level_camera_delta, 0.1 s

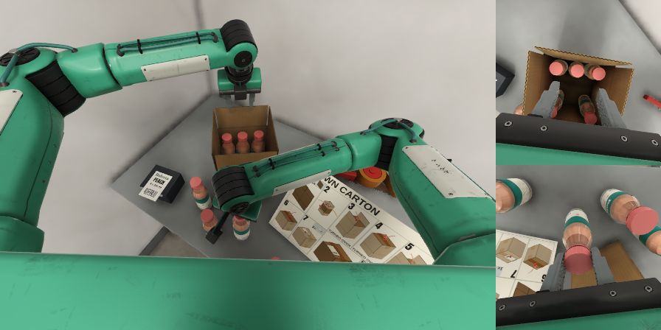R -21 573 221, 4 99 13, -94 0 33, 37. L -23 425 520, -1 96 28, 100 -1 8, 55. Base. Head 2 55. Camera 790, 0 83 56, 100 0 0

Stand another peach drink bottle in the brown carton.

R499448500500500500490 L482478494500500500500 B500500500 E501500
